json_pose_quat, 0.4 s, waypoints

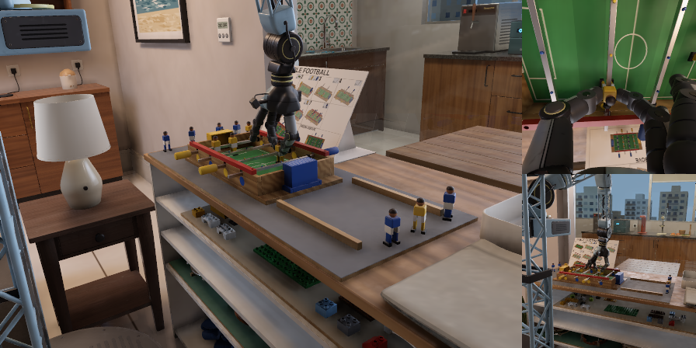R 675 -40 85, -1 12 -99, -6 99 12, 15, tips 0 -20 175, 30 100 174, 0 18 178, -30 95 176. Base. Camera 53 -1098 420, 44 84 -32, 88 -48 -6
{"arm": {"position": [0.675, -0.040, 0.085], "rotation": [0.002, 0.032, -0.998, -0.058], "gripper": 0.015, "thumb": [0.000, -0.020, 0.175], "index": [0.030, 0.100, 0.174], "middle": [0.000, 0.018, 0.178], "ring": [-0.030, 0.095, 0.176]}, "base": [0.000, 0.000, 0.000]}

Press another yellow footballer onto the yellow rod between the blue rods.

{"arm": {"position": [0.675, -0.040, 0.084], "gripper": 0.017, "thumb": [0.000, -0.021, 0.175], "index": [0.030, 0.100, 0.175], "middle": [0.000, 0.020, 0.178]}}
